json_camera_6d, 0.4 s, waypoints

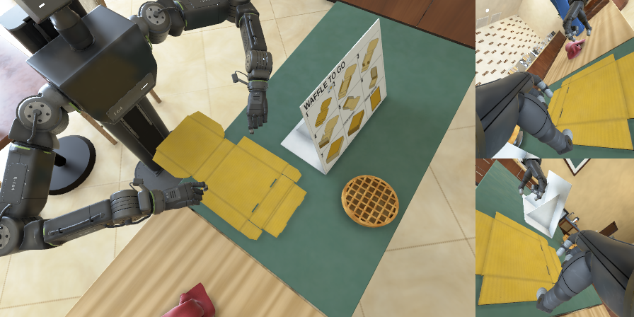R -120 109 741, 44 28 85, 83 -50 -26, 38, tips 13 3 99, 13 71 96, 5 37 63, -8 34 56, -18 33 50. L 52 -102 821, 8 72 68, 14 -69 71, 38, tips 13 -4 99, 13 -71 96, 5 -37 63, -9 -34 56, -18 -33 50. Base. Camera 826, -8 -41 -91
{"right": {"position": [-0.120, 0.109, 0.741], "rotation": [-0.350, -0.822, 0.448, 0.827, -0.496, -0.265], "gripper": 0.038, "thumb": [0.013, 0.003, 0.099], "index": [0.013, 0.071, 0.096], "middle": [0.005, 0.037, 0.063], "ring": [-0.008, 0.034, 0.056], "little": [-0.018, 0.033, 0.050]}, "left": {"position": [0.052, -0.102, 0.821], "rotation": [-0.988, -0.037, 0.152, 0.136, -0.688, 0.713], "gripper": 0.038, "thumb": [0.013, -0.004, 0.099], "index": [0.013, -0.071, 0.096], "middle": [0.005, -0.037, 0.063], "ring": [-0.009, -0.034, 0.056], "little": [-0.018, -0.033, 0.050]}, "base": [0.000, 0.000, 0.000]}

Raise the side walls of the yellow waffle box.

{"right": {"position": [-0.104, 0.126, 0.773], "rotation": [-0.341, -0.829, 0.443, 0.857, -0.468, -0.215], "gripper": 0.029, "thumb": [0.013, 0.012, 0.092], "index": [0.014, 0.067, 0.094], "middle": [0.005, 0.037, 0.062], "ring": [-0.008, 0.034, 0.055], "little": [-0.018, 0.033, 0.050]}, "left": {"position": [0.065, -0.081, 0.852], "rotation": [-0.990, -0.023, 0.136, 0.109, -0.733, 0.672], "gripper": 0.028, "thumb": [0.013, -0.013, 0.092], "index": [0.014, -0.067, 0.094], "middle": [0.005, -0.036, 0.063], "ring": [-0.008, -0.033, 0.056], "little": [-0.018, -0.032, 0.051]}, "base": [0.000, 0.000, 0.001]}
